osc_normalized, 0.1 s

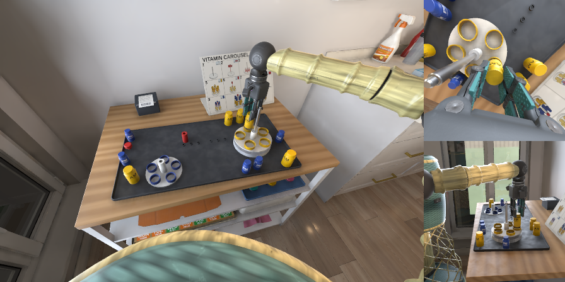R 751 30 939, -1 -1 -100, 67 74 -1, 31. Camera 128 23 1372, 67 20 -71, 29 -96 0

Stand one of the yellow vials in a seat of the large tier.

[-0.001, -0.004, -0.024, 0.000, 0.000, 0.000, 0.61]
